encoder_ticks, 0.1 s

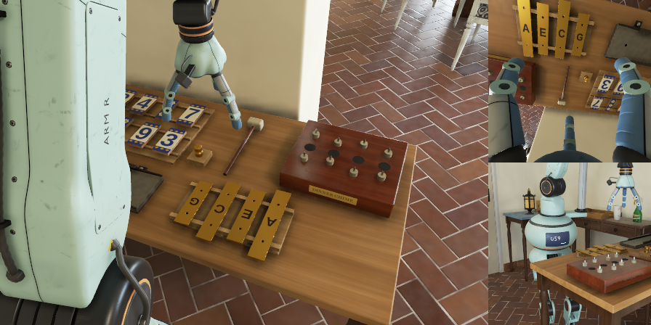R joints -34 16 105 -5 54 -54, 381 252 248, 0 0 -100, 0 100 0, 142, tips 0 -82 147, 71 41 147, -71 41 147. Torso joints 292. Base. Camera -22 -246 693, 51 51 -69, 67 -74 -5
1663,2225,3245,1995,2659,1439,142,0,-82,147,71,41,147,-71,41,147,292,0,0,2048

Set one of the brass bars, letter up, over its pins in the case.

1655,2222,3248,1990,2659,1449,142,0,-82,147,71,41,147,-71,41,147,292,16,-10,2048
